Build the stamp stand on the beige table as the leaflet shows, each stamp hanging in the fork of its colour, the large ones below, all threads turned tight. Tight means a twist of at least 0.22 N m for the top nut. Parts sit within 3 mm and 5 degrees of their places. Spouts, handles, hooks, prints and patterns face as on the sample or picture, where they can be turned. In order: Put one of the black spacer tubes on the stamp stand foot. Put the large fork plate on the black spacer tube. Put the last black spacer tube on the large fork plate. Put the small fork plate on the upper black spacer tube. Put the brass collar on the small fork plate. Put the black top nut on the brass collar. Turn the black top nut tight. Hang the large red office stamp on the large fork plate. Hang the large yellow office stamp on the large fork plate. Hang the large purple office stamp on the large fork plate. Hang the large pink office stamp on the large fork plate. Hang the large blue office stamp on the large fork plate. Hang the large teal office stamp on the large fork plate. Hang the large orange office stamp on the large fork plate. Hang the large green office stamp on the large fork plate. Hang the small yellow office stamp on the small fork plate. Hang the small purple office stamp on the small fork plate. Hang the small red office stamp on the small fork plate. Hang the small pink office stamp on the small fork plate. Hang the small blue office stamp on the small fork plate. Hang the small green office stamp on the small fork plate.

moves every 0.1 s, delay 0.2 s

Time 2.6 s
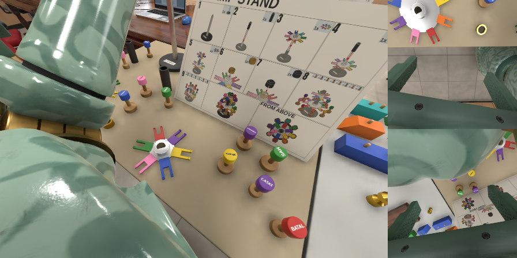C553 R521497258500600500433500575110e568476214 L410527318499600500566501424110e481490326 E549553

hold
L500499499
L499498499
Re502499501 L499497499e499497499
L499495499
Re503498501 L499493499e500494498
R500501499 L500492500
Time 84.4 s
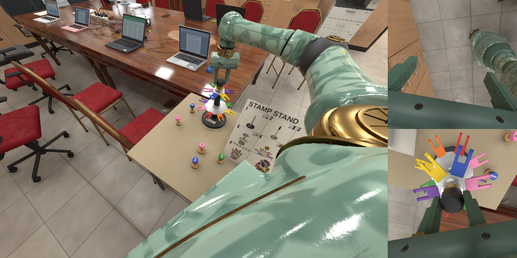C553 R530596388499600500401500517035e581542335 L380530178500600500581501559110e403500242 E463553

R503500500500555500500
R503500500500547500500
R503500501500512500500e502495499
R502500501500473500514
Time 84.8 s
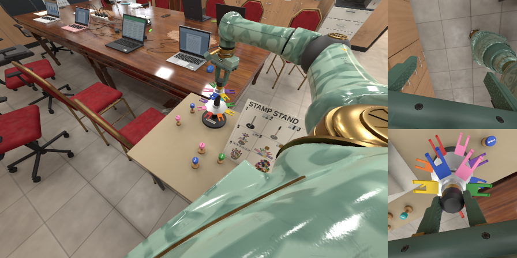C553 R530596388500600500442500582035e581540335 L380530178500600500581501559110e403500243 E463553

R503500501500452499500
R502500500500448500500
R500500499500447500500
R499499499500447500500
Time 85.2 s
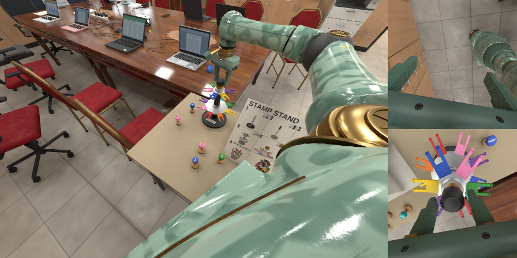C553 R531596388500600500427500568049e581539335 L380529178499600500581501559110e403499242 E463553

R500499500500447499500
R501499500500447500500
R500500500500447500500
R500500500500447500500
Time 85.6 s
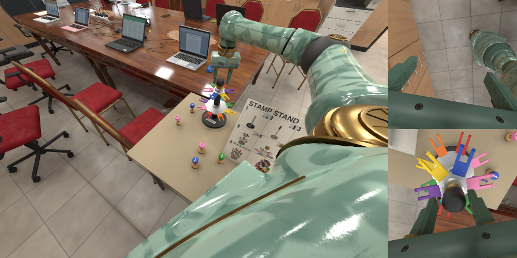C553 R531596388500600500400500497049e581541335 L380530178499600500581501559110e403499242 E463553

R500500499500447499500
R500500499500448499500
R500499500500448500500
R501499500500447500500
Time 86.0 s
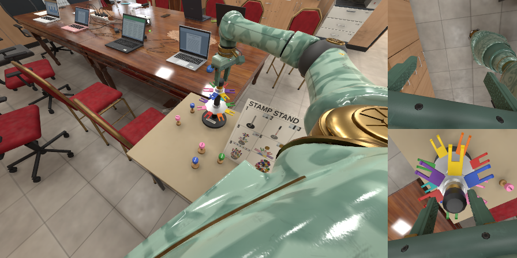C553 R531596388500600500431500428049e581543335 L380529178499600500581501559110e403499242 E463553

R501499500500447500500
R500500499500448500500
R500500500500447500500
R500500500500447499500
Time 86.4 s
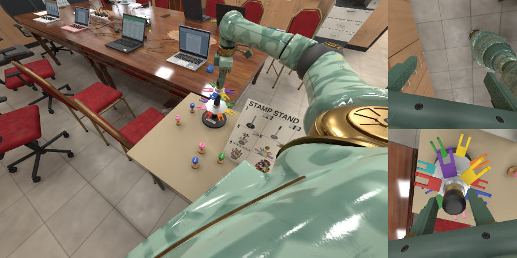C553 R531596388500600500501500400049e581545335 L380529178499600500581501559110e403499242 E463553

R500499500500447499500e499500500
R500499499500448500500
R500499499500448500500
R500500499500447500500
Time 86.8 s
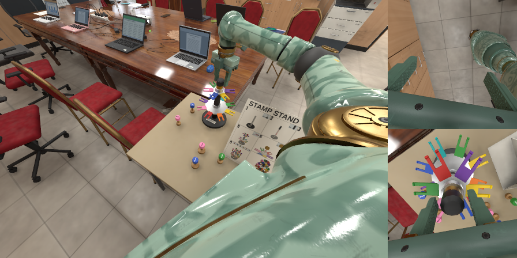C553 R531596388500600500571499430049e580547335 L380530178499600500581501559110e403499242 E463553

R500500500500447500500
R500500500500447500500
R501500500500447500500
R501499500500447500500
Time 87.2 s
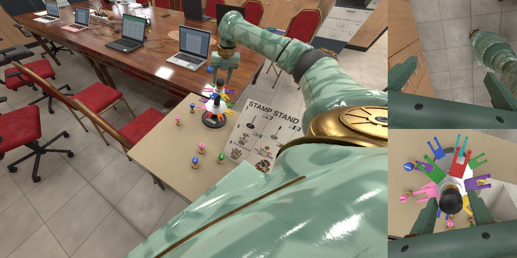C553 R531596388500600500600500499049e580549335 L380530178499600500581501559110e403499242 E463553

R500499500500448500500
R500499500500455500482
R500500499500490500500
R500500499501529500500
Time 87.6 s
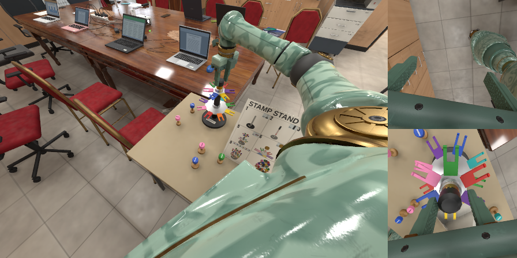C553 R531596388500600500572500570049e579551334 L380530178499600500581501559110e403499242 E463553

R502500502501550500500
R502500502500554500500
R502500502500555500495
R503500502501551500500
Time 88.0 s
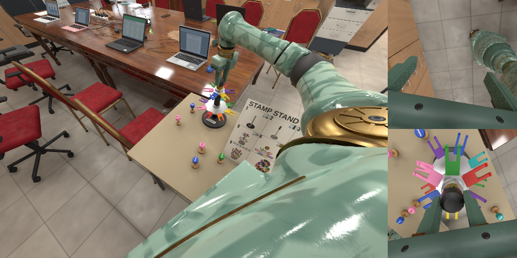C553 R530596388500600500584501554035e580551335 L380530178500600500581501559110e403499243 E463553

R503500502501533500500
R503500502500513500500
R503500502500504500500
hold
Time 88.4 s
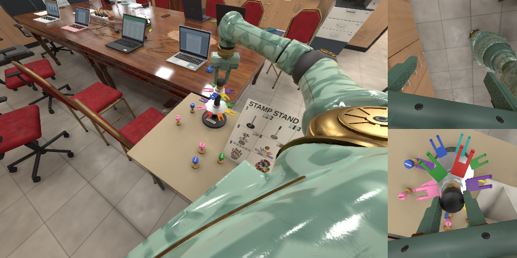C553 R530596388500600500600500492035e580549335 L380530178500600500581501559110e403499243 E463553

hold
R503500502501523500500
R503500502501544500500
R503500502501553500500
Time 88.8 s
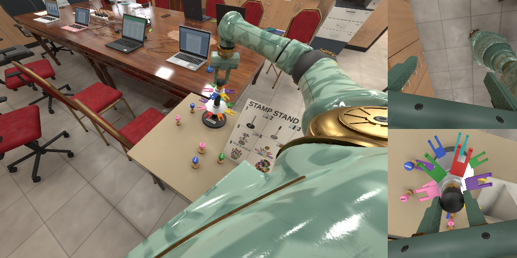C553 R530596388500600499599500489035e580549335 L380530178500600500581501559110e403499243 E463553

R503500502500554500500
R504500502500555500500
R504500502501555500500
R504500501501555500500
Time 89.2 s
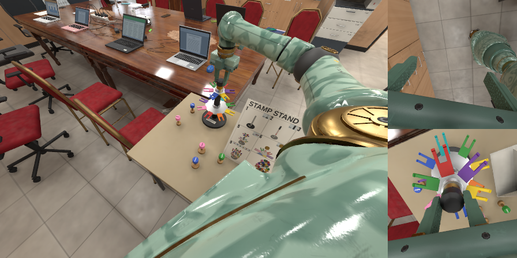C553 R530596388500600499570500429035e580547335 L380530178500600500581501559110e403499243 E463553

R504500501501554500500
R504500501500554500500
R504500501500555500500
R504500501501555500500
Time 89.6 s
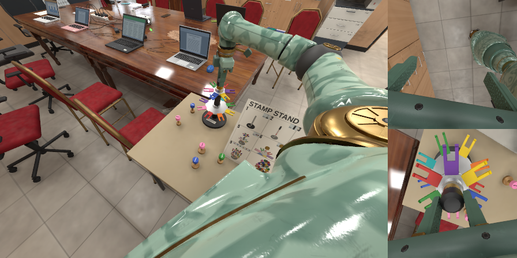C553 R530596388499600500500500400035e581545335 L380530178500600500581501559110e403499242 E463553

R504500501500555500500e502491500
R504500501500554500500
R504500500500554499500
R504500500500555500500
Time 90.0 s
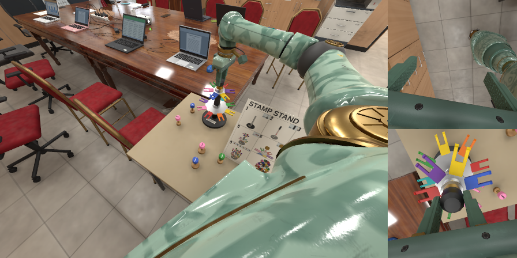C553 R530596388499600500430499429035e581543335 L380530178500600500581501559110e403499242 E463553

R503500500500555500500
R503501500500554500500
R503501500500554500500
R503501500500554500500
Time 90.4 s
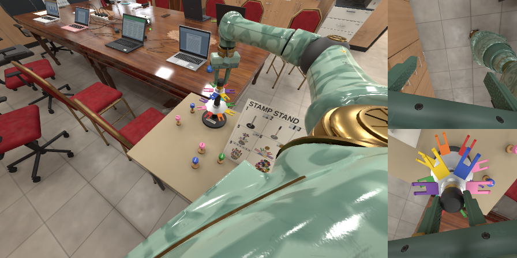C553 R530596388500600500400500499035e581541335 L380530178500600500581501559110e403499242 E463553

R503501500500555500500
R503501500500555500500
R503501500500548500500
R502501500500511500500
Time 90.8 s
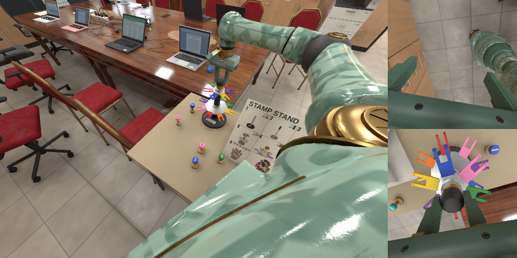C553 R530596388500600500427500569035e581540335 L380530178500600500581501559110e403499242 E463553

R502501500500472500514
R502501500500452500500
R502500500500448500500
R501499500500448500500
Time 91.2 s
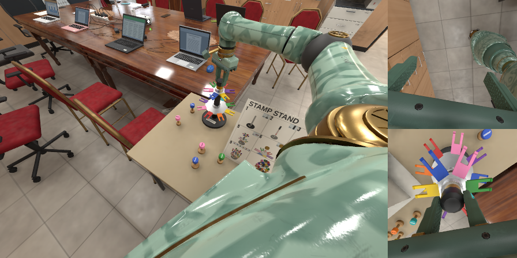C553 R530596388500600500441500581046e581540335 L380530178500600500581501559110e403499242 E463553

R500499500500447500500
R500500500500447500500e500500500
R500500500500447500500
R500499500500447499500
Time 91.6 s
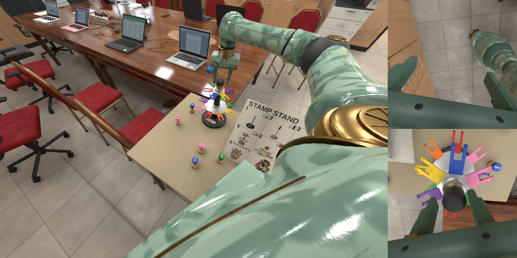C553 R531596388500600500401500517049e581542335 L380530178499600500581501559110e403499242 E463553

R500499499500447499500
R500500499500447500500
R500500500500447500500
R501500500500447500500
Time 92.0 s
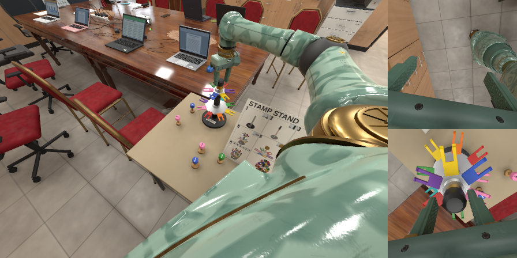C553 R531596388500600500418500443049e581542335 L380530178499600500581501559110e403499242 E463553

R500499500500447500500
R500499499500448500500
R500499499500448499500
R501500500500447499500
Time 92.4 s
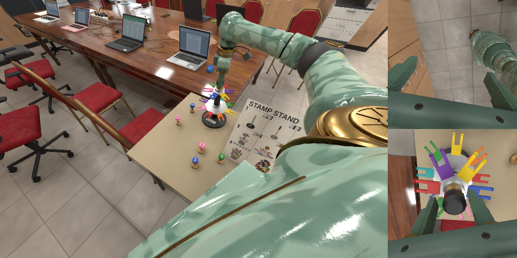C553 R531596388500600500482500402049e581544335 L380530178499600500581501559110e403499242 E463553

R500500500500447500500
R500500500500448500500
R500499500500447500500
R500499500500447500500
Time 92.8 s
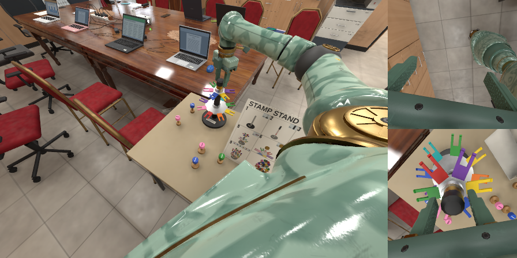C553 R531596388500600500556500417049e580546335 L380530178499600500581501559110e403499242 E463553

R500500499500451500500
R500500499500469500500
R501500500501489500500
R500499500501498500500
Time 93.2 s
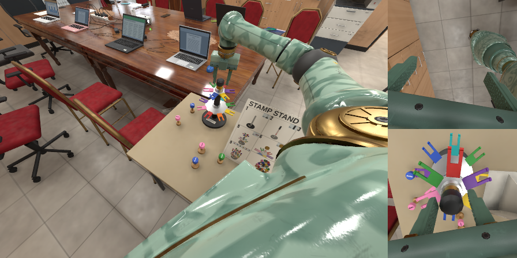C553 R531596388500600500598500478049e580549335 L380530178499600500581501559110e403499242 E463553

R500499500500500500500
hold
hold
R500499499500479500500
